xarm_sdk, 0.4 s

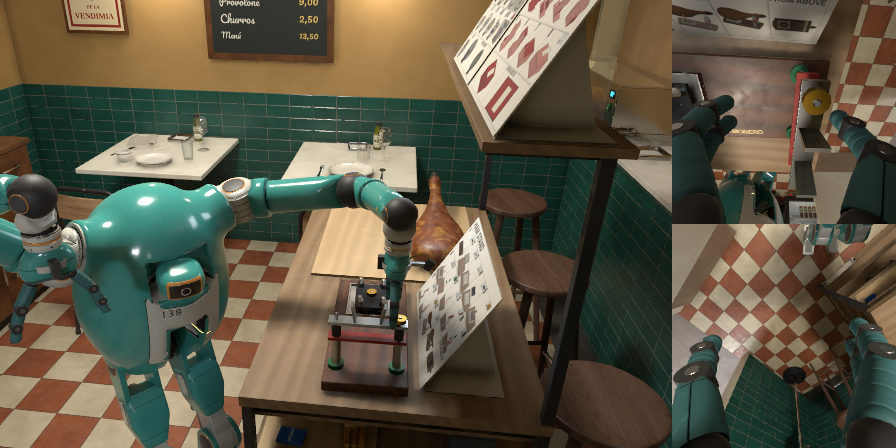R 300 -320 1194, 0 0 -100, 0 100 0, 126, tips 0 -75 146, 12 74 147, -12 74 147. L 555 300 1063, 0 -1 -100, 65 -76 1, 98, tips 0 58 146, 12 -58 146, -12 -58 146. Base. Camera 1226 -531 1767, -65 63 -42, 69 73 1
right.set_servo_cartesian([300.1, -320.2, 1193.8, -179.8, 0.0, -179.9])
right.set_gripper_position(850)
right.move_thumb(0.0, -74.9, 145.6)
right.move_index(11.5, 73.7, 146.7)
right.move_middle(-11.5, 73.7, 146.7)
left.set_servo_cartesian([554.6, 299.9, 1063.4, 179.6, 0.3, 40.7])
left.set_gripper_position(663)
left.move_thumb(0.0, 57.5, 145.8)
left.move_index(11.5, -58.0, 146.4)
left.move_middle(-11.5, -57.9, 146.4)
base.move(0.0, 0.0, 0.0)

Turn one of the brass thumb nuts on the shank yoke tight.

right.set_servo_cartesian([300.7, -320.8, 1193.9, -179.8, 0.0, -179.9])
right.move_index(11.5, 73.6, 146.8)
right.move_middle(-11.5, 73.6, 146.8)
left.set_servo_cartesian([567.8, 327.6, 1062.6, 179.6, 0.3, 40.6])
left.set_gripper_position(669)
left.move_thumb(0.0, 58.1, 145.4)
left.move_index(11.5, -58.5, 146.5)
left.move_middle(-11.5, -58.0, 146.7)
base.move(0.2, -0.1, 0.0)
